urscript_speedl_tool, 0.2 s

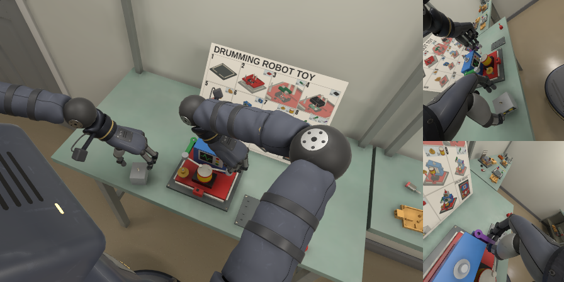R 93 685 428, 4 100 0, 92 -3 -40, 8, tips 15 35 124, 24 57 126, 6 58 125, -10 42 56, -22 42 51. L -182 710 438, -1 100 1, -100 -1 1, 59, tips 15 -10 124, 24 -84 125, 6 -84 125, -10 -41 66, -21 -39 60. Base. Camera 1591, 4 80 60, 100 -5 0

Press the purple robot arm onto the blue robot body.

speedl(in_tool([0.001, 0.000, 0.003, 0.00, 0.00, 0.00]), a=5) # right
rq_move(255) # right
set_thumb([0.000, 0.000, 0.000]) # right
set_index([0.000, 0.000, 0.000]) # right
set_middle([0.000, 0.000, 0.000]) # right
set_ring([0.000, 0.000, 0.000]) # right
set_little([0.000, 0.000, 0.000]) # right
speedl(in_tool([0.000, 0.000, 0.000, 0.00, 0.00, 0.00]), a=5) # left
rq_move(97) # left
set_thumb([0.000, 0.000, 0.000]) # left
set_index([0.000, 0.000, 0.000]) # left
set_middle([0.000, 0.000, 0.000]) # left
set_ring([0.000, 0.000, 0.000]) # left
set_little([0.000, 0.000, 0.000]) # left
set_base([0.000, 0.000, 0.00])
